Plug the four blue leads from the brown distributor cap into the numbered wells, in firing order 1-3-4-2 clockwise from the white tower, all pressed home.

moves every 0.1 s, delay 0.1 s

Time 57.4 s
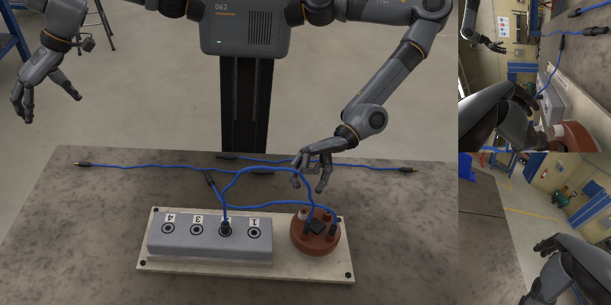C545 R401625422499600500421500438096t517487622i529606623m506607625r482607621e393587523 L550669398477566428597518486039t517481624i526425625m506426625r487460567e637603489

L463513522518494499500
Re500500500 L464513522518495500500e491519483
L464513520517495501500e489522483
L465514520517494501500e486521481
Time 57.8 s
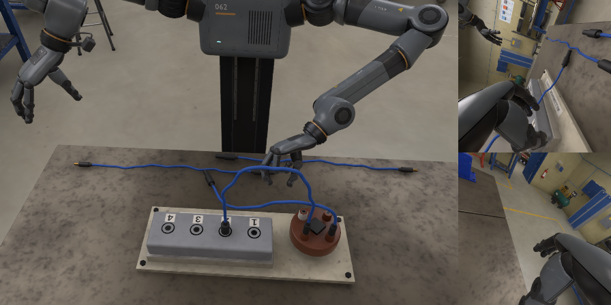C545 R401625423499600500421499438096t517487622i529606623m506607625r482607621e393587523 L534675408483583447598519499039t517481624i526425625m506426625r487460567e633610482

L467512519517494501500
L469509519518495501500
L471503517518495501500
L472499516517495500500
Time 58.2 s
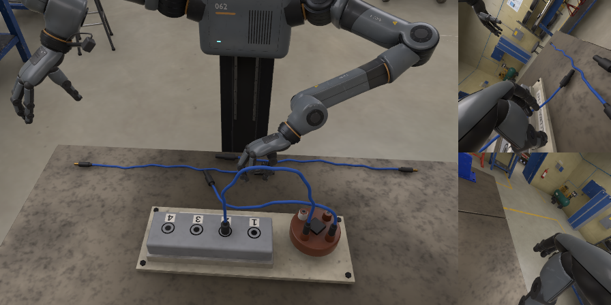C545 R401625423499600500421499438096t517487622i529606623m506607625r482607621e393587523 L519681418486594469597519513039t517481624i526425625m506426625r487460567e627617474

L474497514517494500500
L474496512518494500500
L473497510518494500500
L472500509517495500500
